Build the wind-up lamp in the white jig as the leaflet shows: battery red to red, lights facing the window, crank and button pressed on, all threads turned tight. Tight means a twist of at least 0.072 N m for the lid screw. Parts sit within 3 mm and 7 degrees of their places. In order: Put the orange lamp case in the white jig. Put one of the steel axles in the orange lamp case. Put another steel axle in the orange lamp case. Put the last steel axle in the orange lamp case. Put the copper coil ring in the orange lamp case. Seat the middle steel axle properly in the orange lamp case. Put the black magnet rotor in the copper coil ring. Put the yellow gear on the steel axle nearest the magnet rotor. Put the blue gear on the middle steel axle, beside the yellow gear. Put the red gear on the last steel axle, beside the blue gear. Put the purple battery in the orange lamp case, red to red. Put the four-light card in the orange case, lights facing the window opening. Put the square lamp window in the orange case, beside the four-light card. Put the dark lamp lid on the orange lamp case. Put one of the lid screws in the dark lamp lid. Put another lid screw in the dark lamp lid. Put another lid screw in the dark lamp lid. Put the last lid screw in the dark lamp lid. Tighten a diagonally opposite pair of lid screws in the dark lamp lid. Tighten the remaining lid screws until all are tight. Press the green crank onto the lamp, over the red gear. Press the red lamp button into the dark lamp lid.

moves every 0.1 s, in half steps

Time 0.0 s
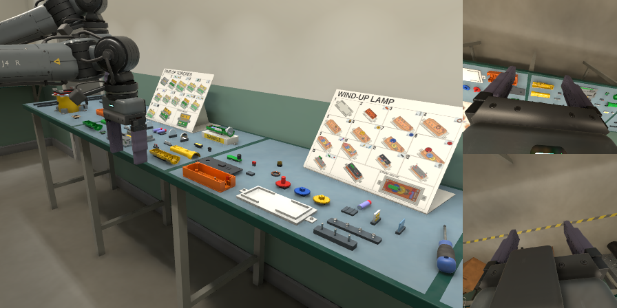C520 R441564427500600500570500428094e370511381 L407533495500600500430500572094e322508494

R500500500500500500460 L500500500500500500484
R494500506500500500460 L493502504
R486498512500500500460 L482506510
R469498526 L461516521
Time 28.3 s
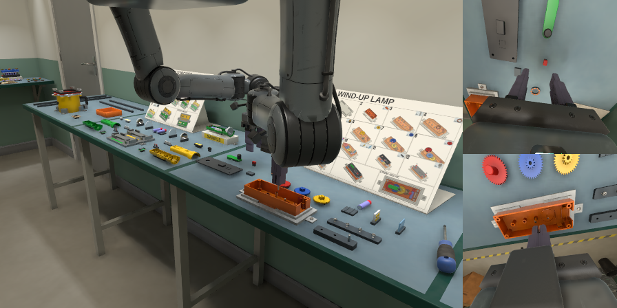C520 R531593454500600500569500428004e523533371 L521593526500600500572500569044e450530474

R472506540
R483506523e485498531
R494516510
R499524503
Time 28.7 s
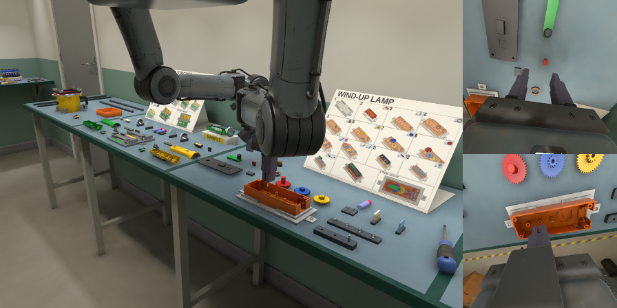C520 R525595462500600500569500428004e519533378 L521593526500600500572500569044e451530474

R499520498
R501514497
R501508502
hold
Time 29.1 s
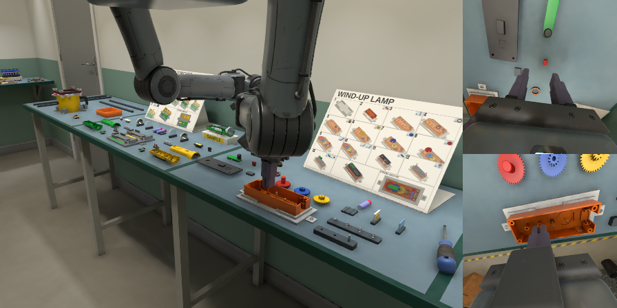C520 R525598462500600500569500428004e516533379 L521593526500600500572500569044e451530474

hold
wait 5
R501502497
R501504497
R500504500
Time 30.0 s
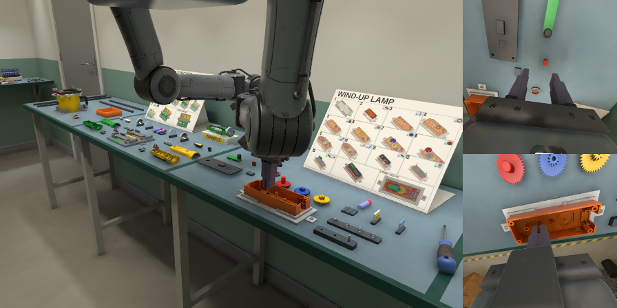C520 R525599462500600500569500428004e515533378 L521593526500600500572500569044e451530474

R500504500
R500504500
R500504500
R500506500
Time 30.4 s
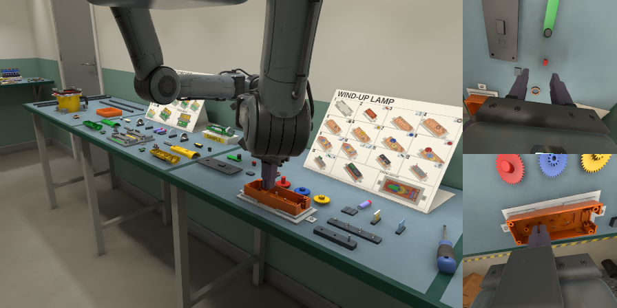C520 R525599462500600500569500428004e515533379 L521593526500600500572500569044e451530474

R500510500
R500514500
R500518500
R497500499
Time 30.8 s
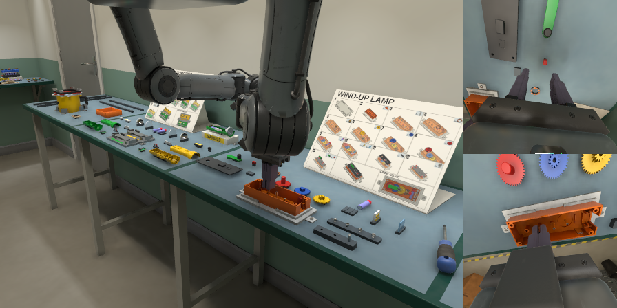C520 R526600462500600500569500428004e514533379 L522593526500600500572500569044e451530474

R495496496
hold
hold
hold
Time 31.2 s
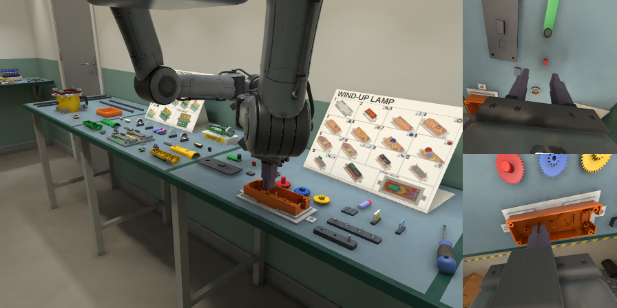C520 R525599462500600500569500428004e515533379 L521593526500600500572500569044e451530474

hold
hold
R500496500
hold
R502500499
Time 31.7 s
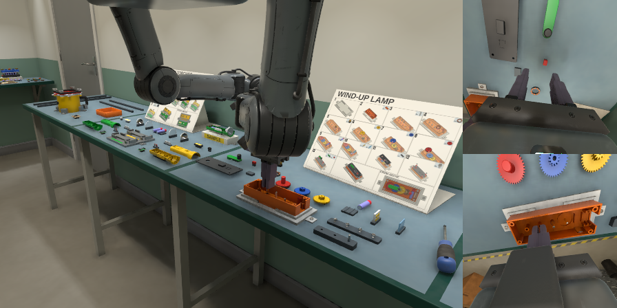C520 R525599462500600500569500428004e515533379 L521593526500600500572500569044e451530474

R500504500
R500506500
R500504500
R500504500
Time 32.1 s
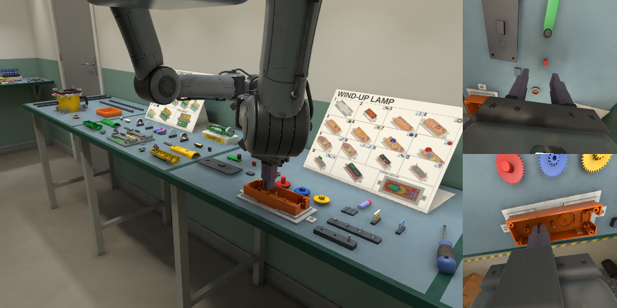C520 R525600462500600500569500428004e515533379 L521593526500600500572500569044e451530474

R500506500
R499510498
R499516498
R499520498500498500500
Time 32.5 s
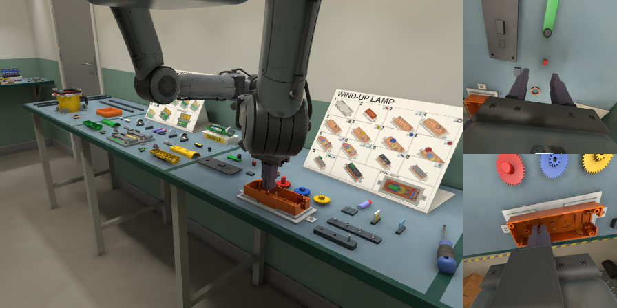C520 R526600462500600500569500428004e514533379 L522593526500600500572500569044e451530474

R497500499500500500500
R495492496
hold
hold
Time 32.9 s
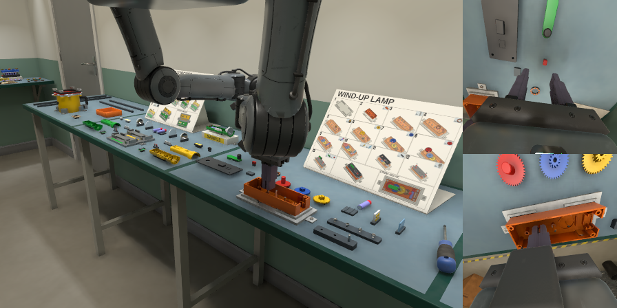C520 R526600462501600501569500428004e514533379 L521593526500600500572500569044e451530474

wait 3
R498502496498498501500
R497506495
R497508495
R497512495
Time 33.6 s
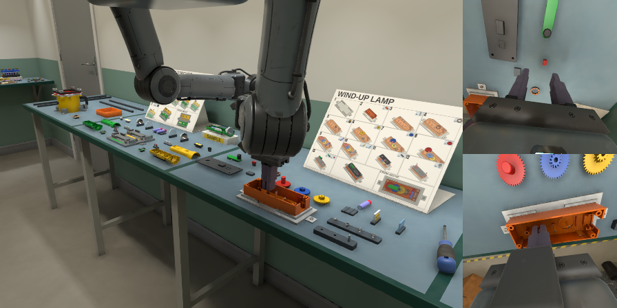C520 R526601462501600501570500428004e513533378 L521593526500600500572500569044e451530474

R497514495
R497514495
R497518495
R497524495
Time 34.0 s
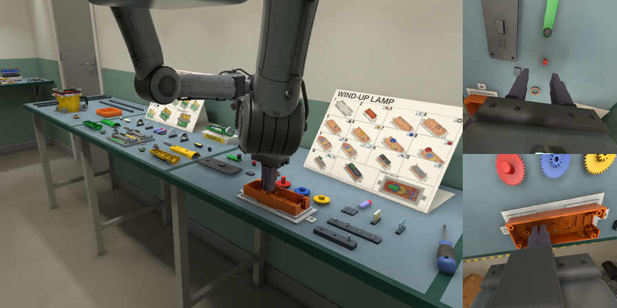C520 R526602462500600501570500428004e512532379 L522593526500600500572500569044e450530474

R497526495
R497522495
R497500499500500500500
R498498496
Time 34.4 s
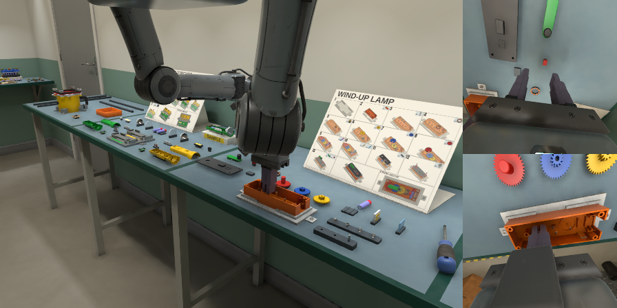C520 R526603462501600501570500428004e512533379 L521594526500600500572500569044e451530474

hold
R498500496498500501500
hold
hold
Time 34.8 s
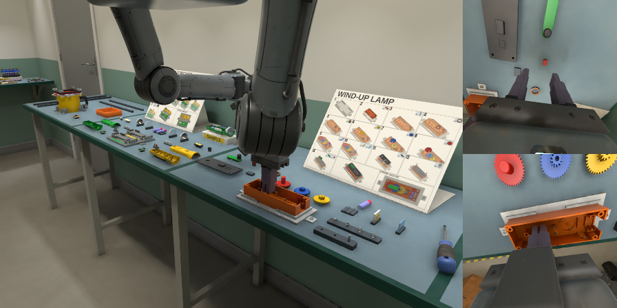C520 R526603462501600501570500428004e512533379 L521593526500600500572500569044e451530474

R498500496498500501511
R497500495
hold
hold
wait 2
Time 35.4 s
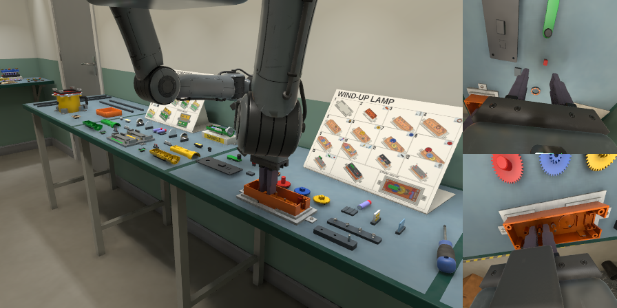C520 R525603461500600500570500428015e512533379 L521593526500600500572500569044e451530474

hold
hold
hold
R500488500
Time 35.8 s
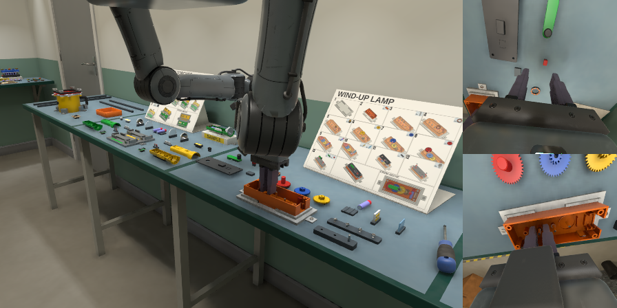C520 R525602461500600500570500428015e512533379 L521593526500600500572500569044e451530474

R502476499500500500511
R511474487
R522480470
R536488449
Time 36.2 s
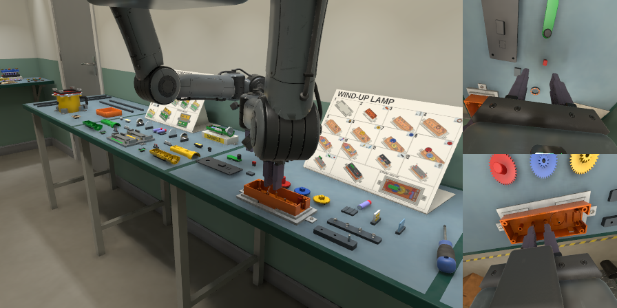C520 R529597457500600501570500428026e517533375 L521593526500600500572500569044e451530474

R548492433
R553494426
R553496426
R553498426
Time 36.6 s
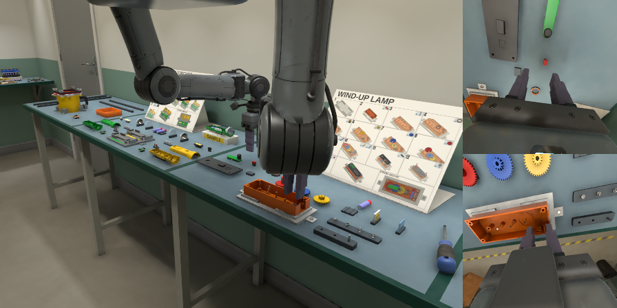C520 R539596443500600501570500428026e518533361 L521593526500600500572500569044e451530474

R554500428
R554502428
R554504428
R554506428
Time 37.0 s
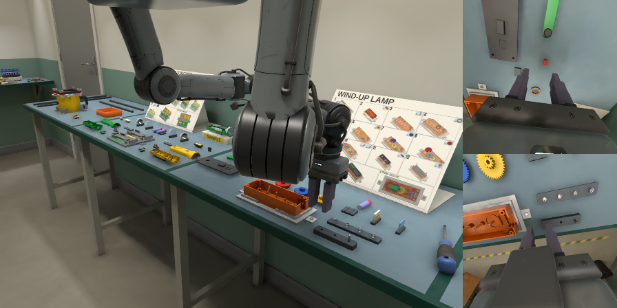C520 R553596424500600501570500428026e510531351 L521593526500600500572500569044e451530474

R552508428
R548512433
R541514441
R527512462
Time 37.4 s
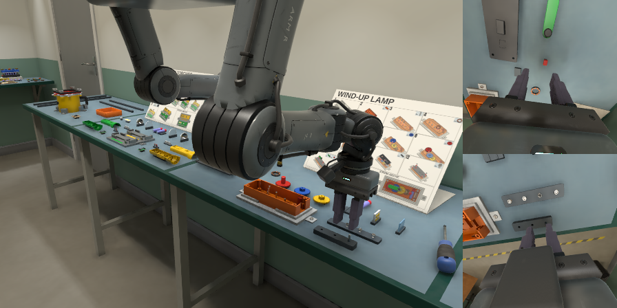C520 R563599410500600501570500428026e499529352 L521593526500600500572500569044e451530474

R515510478
R507506492
hold
hold
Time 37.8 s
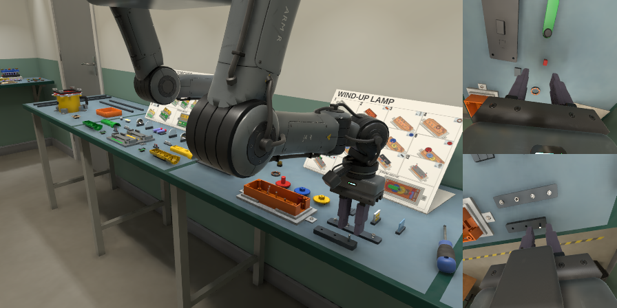C520 R564600409500600500570500428026e497529354 L521593526500600500572500569044e451530474

R500500500
hold
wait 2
R500504500
R500512500
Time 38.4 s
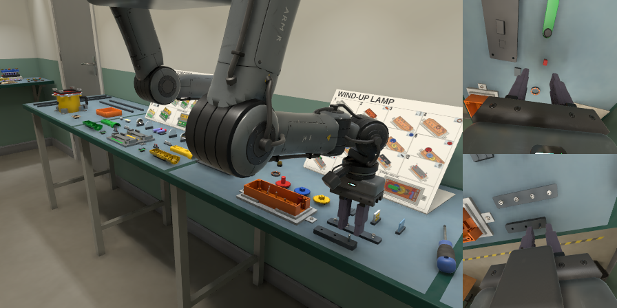C520 R564601408500600500570500428026e497529354 L521593526500600500572500569044e451530474

R500520500
R500526500
R499520498
R499510498
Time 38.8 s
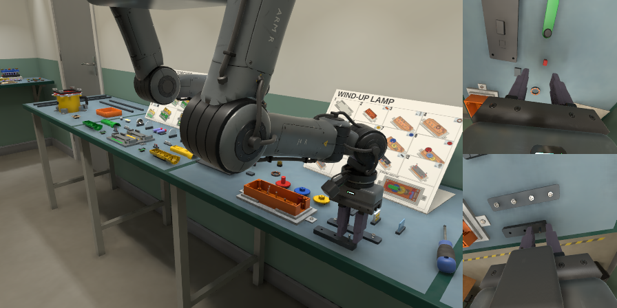C520 R564605408500600500570500428026e495529358 L521593526500600500572500569044e451530474

R500504500
hold
hold
R500500500500500500474
hold
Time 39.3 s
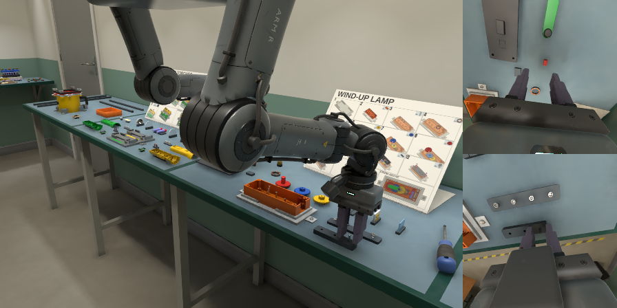C520 R564605408500600500570500428026e495529358 L521593526500600500572500569044e451530474

hold
hold
hold
hold
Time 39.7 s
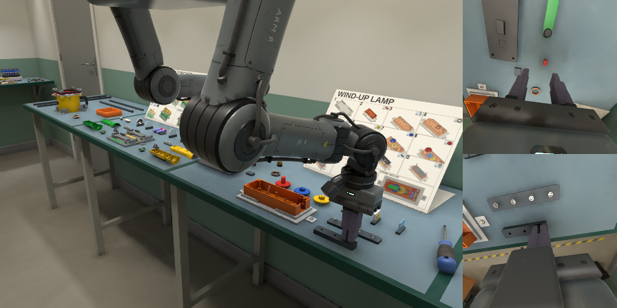C520 R564606408500600500570500428004e495529358 L521593526500600500572500569044e451530474

hold
hold
R500484500
R498470501
R490470515
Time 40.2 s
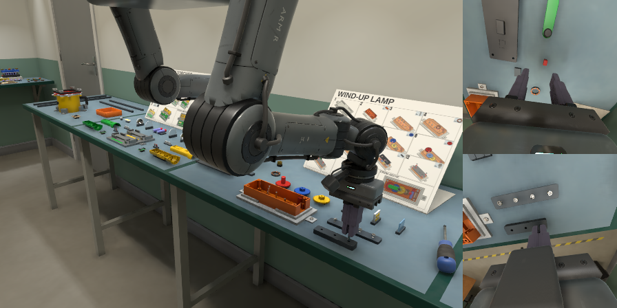C520 R564601409501600500570500428004e496529355 L521593526500600500572500569044e451530474

R477472533
R461466558
R445460575
R439468581
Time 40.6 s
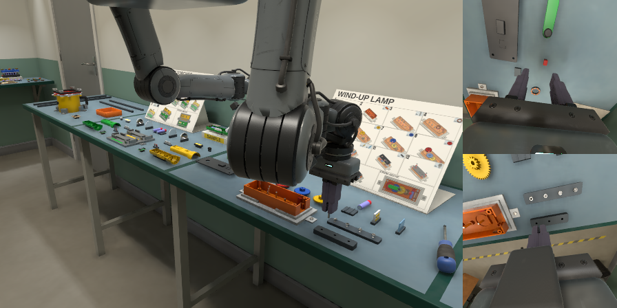C520 R555595420501600500570499428004e509530348 L521593526500600500572500569044e451530474

R440480583
R438490583
R438496583e540510560
R438500583e527510572
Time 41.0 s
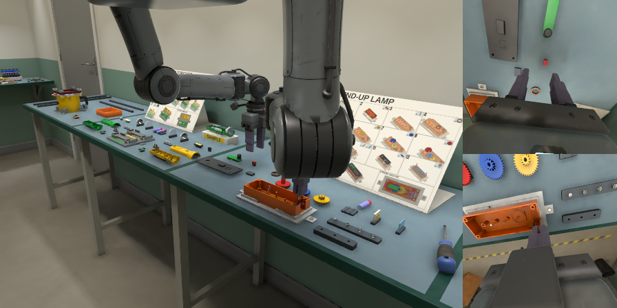C520 R540592440501600500570500428004e522532356 L521593526500600500572500569044e450530474

R439500585e512508573
R438500583
R440500583
R445502575
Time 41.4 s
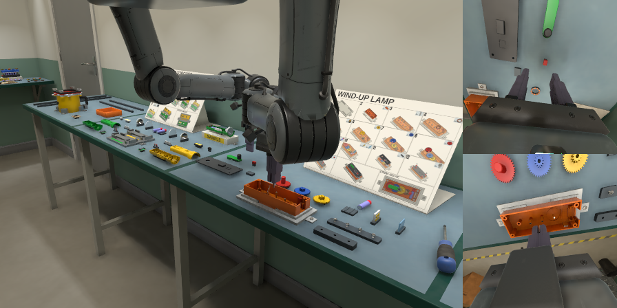C520 R526592459500600500570500428004e524533373 L521593526500600500572500569044e450530474

R453504564
R467506543
R481506524
R494510510
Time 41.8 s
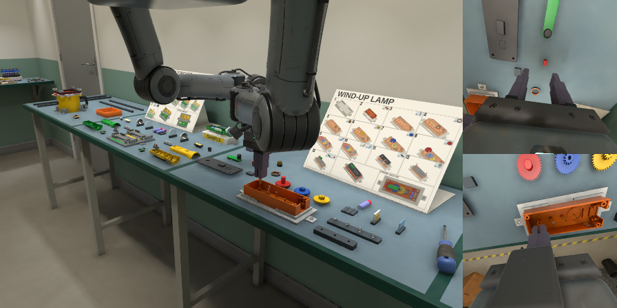C520 R520594467500600500570500428004e519532382 L521593526500600500572500569044e450530474

R499516503
R500516500
R499512498
hold
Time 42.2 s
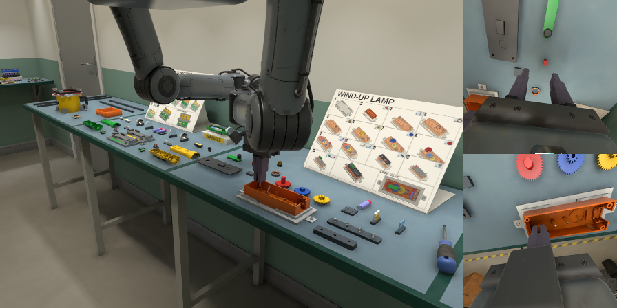C520 R520597467500600500570500428004e516532383 L521593526500600500572500569044e451530474

hold
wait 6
R499502498
R499504498
R499506498
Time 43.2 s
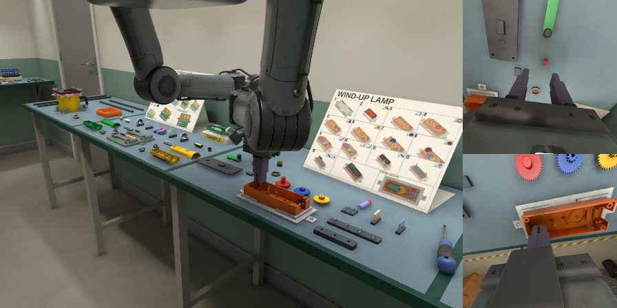C520 R520597467500600500570500428004e516532383 L521593526500600500572500569044e451530474

hold
R500504500
R500506500
R500506500
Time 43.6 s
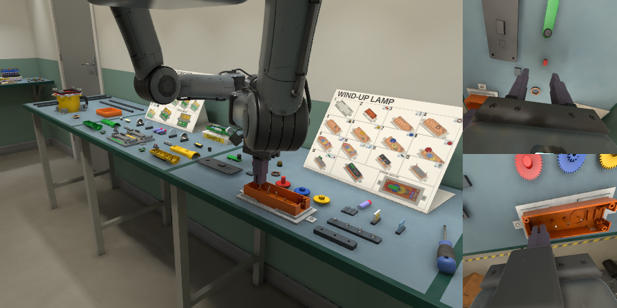C520 R520598467500600500570500428004e515532383 L521593526500600500572500569044e451530474

R500508500
R500510500
R500512500
R500514500
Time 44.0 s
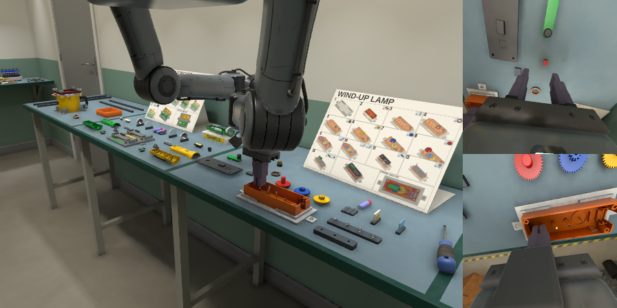C520 R520600467500600500570500428004e513532383 L521593526500600500572500569044e451530474

R500514500
R500516500500500500500
R500516500
R500516500
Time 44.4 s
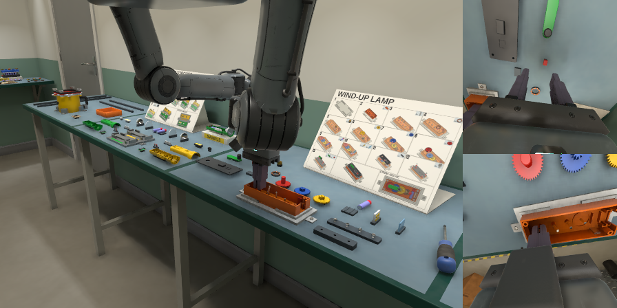C520 R520602467500600500570500428004e512532383 L521593526500600500572500569044e450530474

R500514500
R500500500
hold
hold
hold
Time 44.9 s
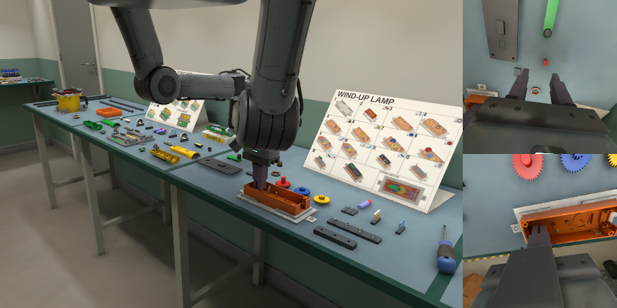C520 R520603467500600500570500428004e511532383 L521593526500600500572500569044e451530474

hold
hold
R500500500500500500512
hold
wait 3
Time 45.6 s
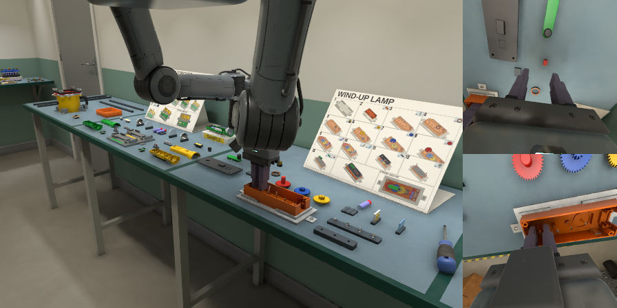C520 R520603467500600500570500428016e511532383 L521593526500600500572500569044e451530474

hold
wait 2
R501488497
R504476498500500500514 L502500499
R517478493 L509504491
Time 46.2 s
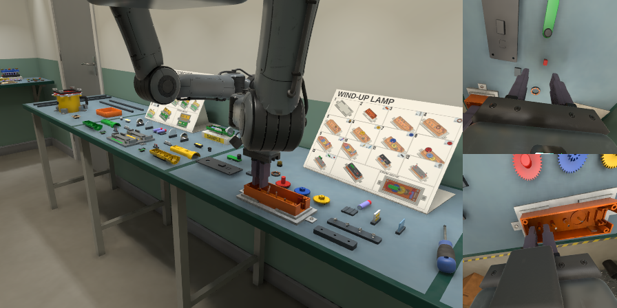C520 R521599467500600500570500428016e513532383 L522594526500600500572500569044e451530474

R535484485 L519510481
R560486472 L535524463
R578486464 L551536447
R587488460 L555540443
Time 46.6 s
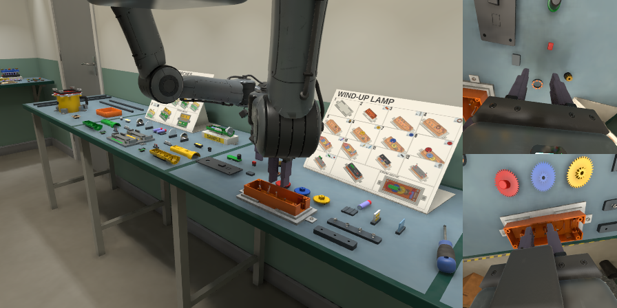C520 R535596460500600500570500428030e519533377 L531600517500600500572500569044e453529475

R587488460 L551540447
R586490462 L534532461
R586492462 L518518479
R585492463 L507508492
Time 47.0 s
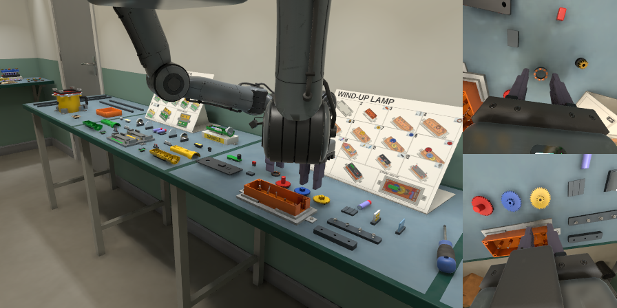C520 R554594452500600500570500428030e521533372 L537605510500600500572500569044e457528476

R586494462
R588494461
R586494461
R578498464
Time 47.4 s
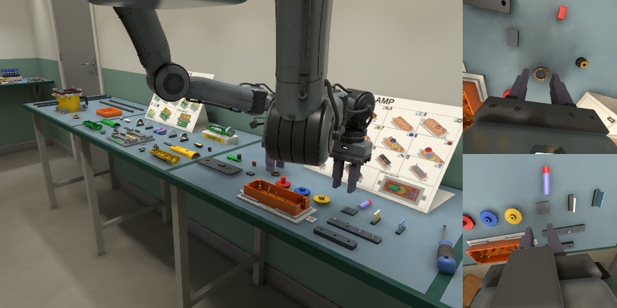C520 R574593443500600500570500428030e523533372 L537606510500600500572500569044e457528476

R568500470
R546502480
R526504488
hold
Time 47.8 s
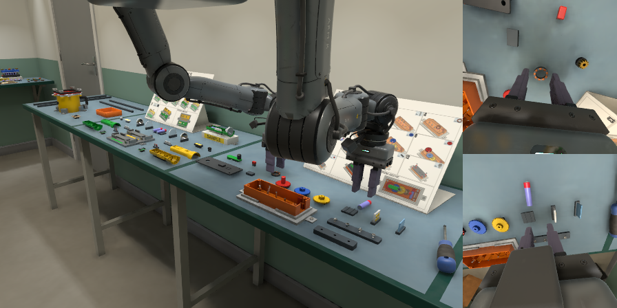C520 R583593439500600500570500428030e524533373 L537606510500600500572500569044e457528476

hold
R500500500
hold
L500502500
L503510501
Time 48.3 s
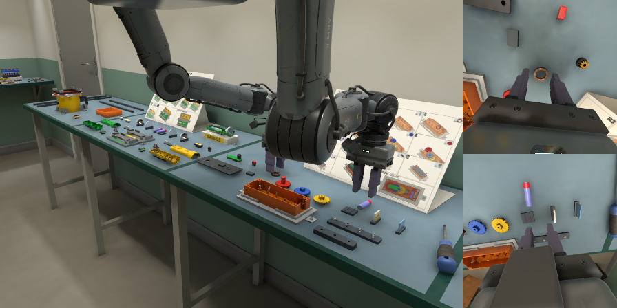C520 R583593439500600500570500428030e524533373 L537606510500600500572500569044e457528476

L505518502
L505520502
L503516501
hold
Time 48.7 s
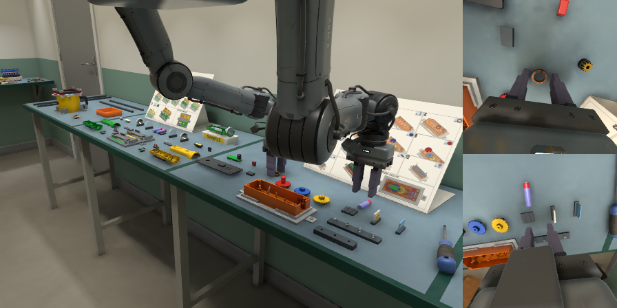C520 R583593439500600500570500428030e524533373 L538610510500600500572500569044e459527477

L498502501
L498500501500500500476
hold
hold
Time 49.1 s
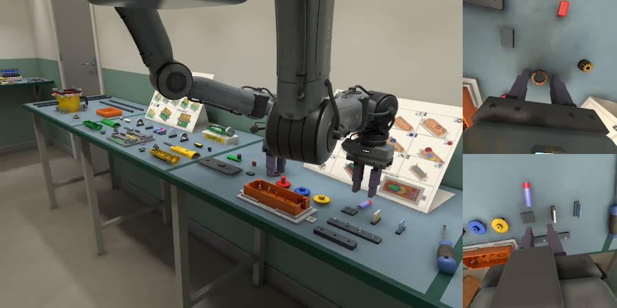C520 R583593439500600500570500428030e524533373 L538610510500600500572500569044e459527478

hold
hold
hold
hold
hold
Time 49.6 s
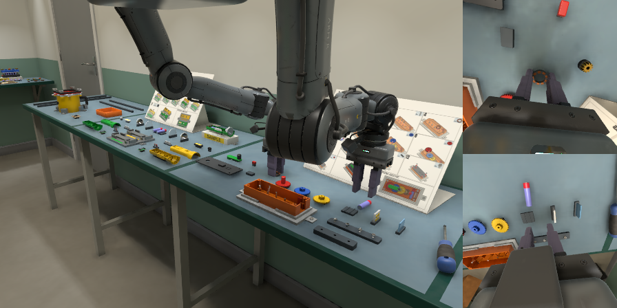C520 R583593439500600500570500428030e524533373 L538610510500600500572500569030e459527477

L502490499
L500478496
L498456480
L497442461
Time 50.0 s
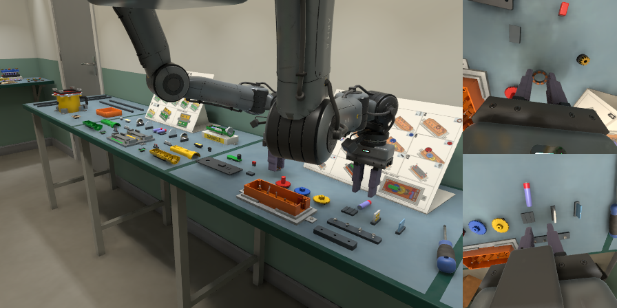C520 R583593439500600500570500428030e524533373 L538602507500600500572500569030e457528475

L498456433
L498480412
L495490403
L495492403
